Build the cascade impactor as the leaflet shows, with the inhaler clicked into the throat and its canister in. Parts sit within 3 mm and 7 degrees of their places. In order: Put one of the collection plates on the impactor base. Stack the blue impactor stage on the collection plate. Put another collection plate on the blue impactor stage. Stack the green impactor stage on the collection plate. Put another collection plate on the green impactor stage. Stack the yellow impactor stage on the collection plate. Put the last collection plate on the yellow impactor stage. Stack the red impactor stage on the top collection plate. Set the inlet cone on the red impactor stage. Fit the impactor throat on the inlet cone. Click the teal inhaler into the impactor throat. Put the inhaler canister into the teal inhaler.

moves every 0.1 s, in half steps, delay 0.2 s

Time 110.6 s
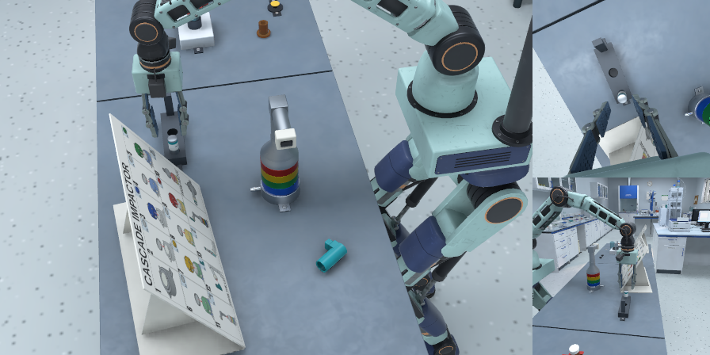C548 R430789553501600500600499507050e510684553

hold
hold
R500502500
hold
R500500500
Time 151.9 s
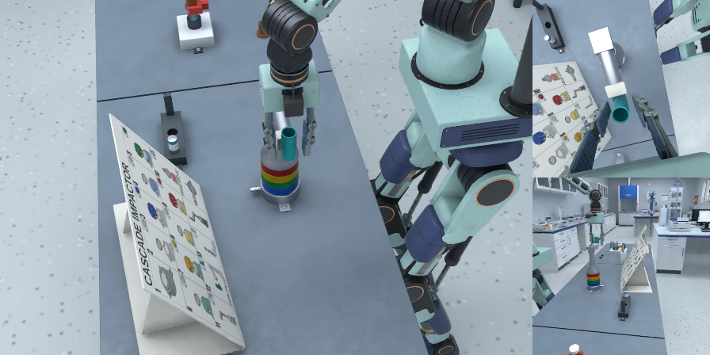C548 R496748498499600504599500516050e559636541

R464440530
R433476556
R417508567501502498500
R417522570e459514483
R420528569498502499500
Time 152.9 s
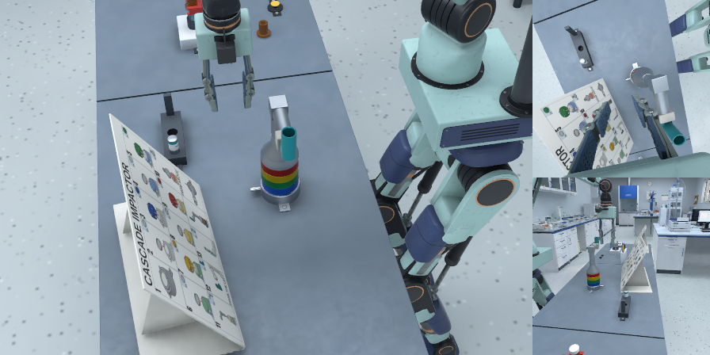C548 R467740523500600503599500514050e546640542

R424546562499504502500
R427556562499504502500
R434564554499504502500
R438574550499504502500e434554506
R448582541e440554504
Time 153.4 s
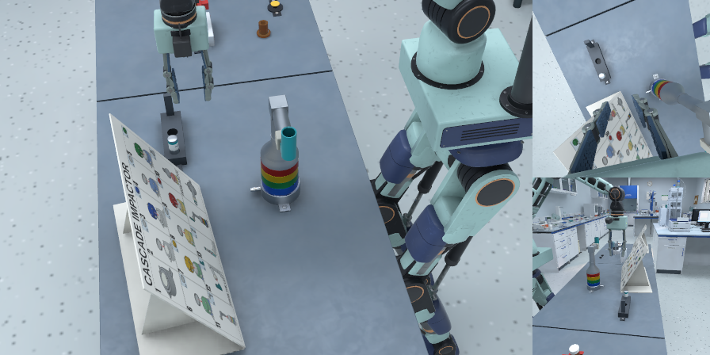C548 R446752540500600501600499510050e527650543

R455592537499502502500e442556508
R469598526e449554507
R478602517499502502500e458552505
R489588507e467542501
R496568502e479530500
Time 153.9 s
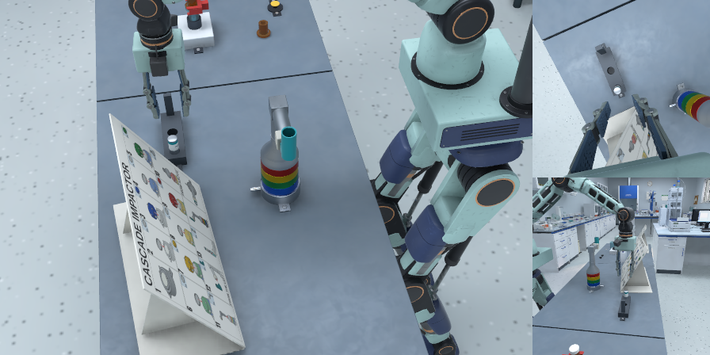C548 R433775552501600500600499507050e510666545

R501542498e489518498
R501522498e495508497
R500510500
hold
hold
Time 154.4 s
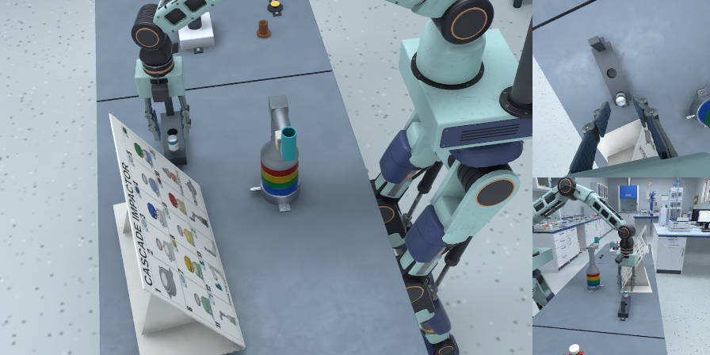C548 R431791553500600500600500507050e504674545

R501500498
hold
hold
hold
R500512500500500500488
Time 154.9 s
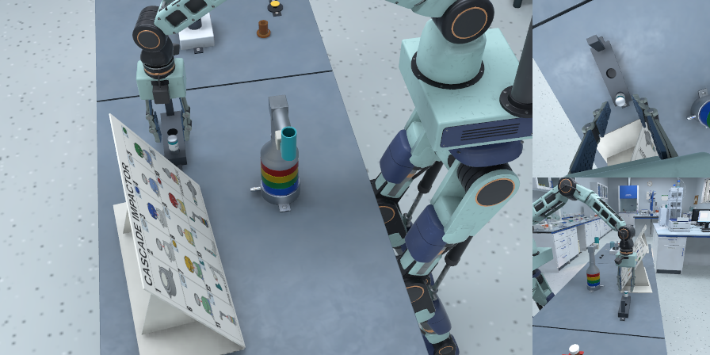C548 R431792553500600500600500507050e504674545

R500522500
R498526499
R498522499
hold
R502504501
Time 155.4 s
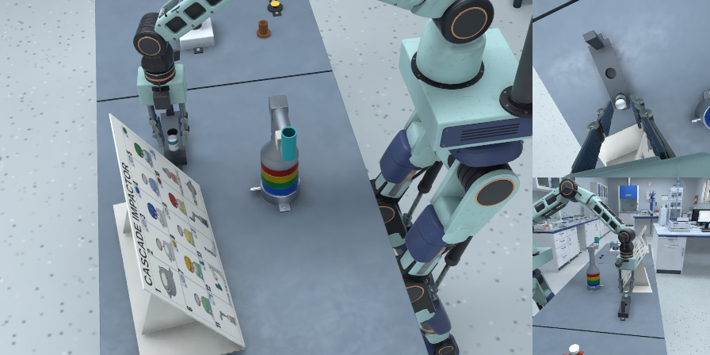C548 R431796553500600500600500507038e503676545

hold
R500500500
R498500499500500500462
hold
hold
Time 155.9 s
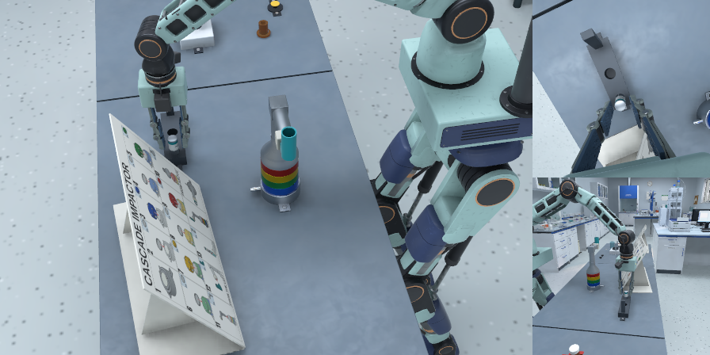C548 R431797553500600500600500507038e502677545

hold
hold
hold
R500498500
R500484500
R500466500
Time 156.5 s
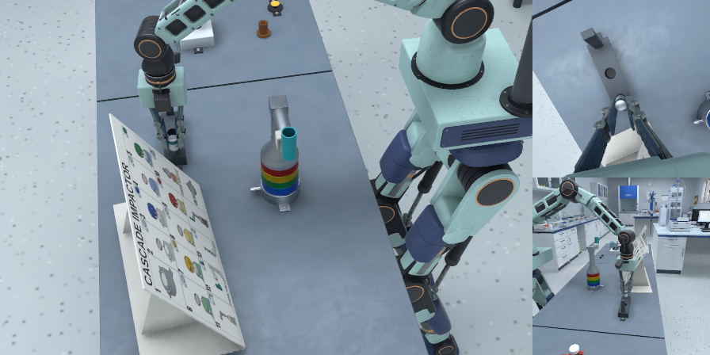C548 R431797553500600500600500507020e502677545

R503436499
R505414496
R510400492
R517400487501502498500
R527400478e550448485
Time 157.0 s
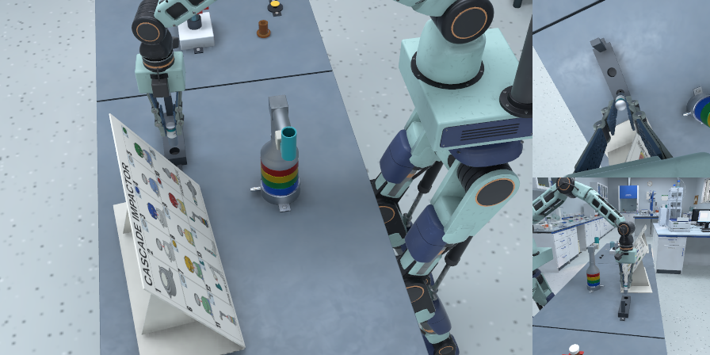C548 R431785552500600500600500507020e507670545

R536404470502502501500
R542408464502504501500
R546416462501504498500
R553420457502504497500
R557428450
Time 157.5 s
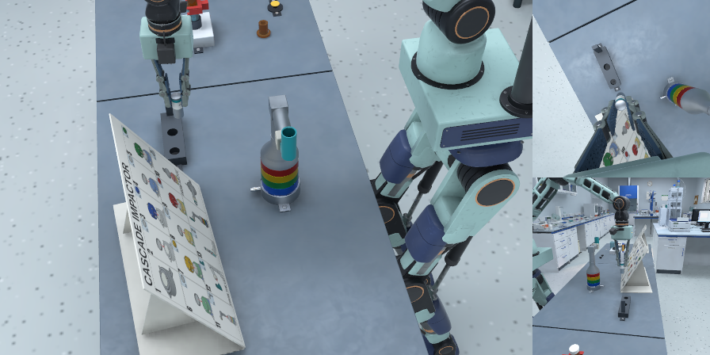C548 R439758546498600501600502505020e521655543

R562434446501504498500
R565436445501504498500
R568440443503504499500
R568446443
R570448439501504498500
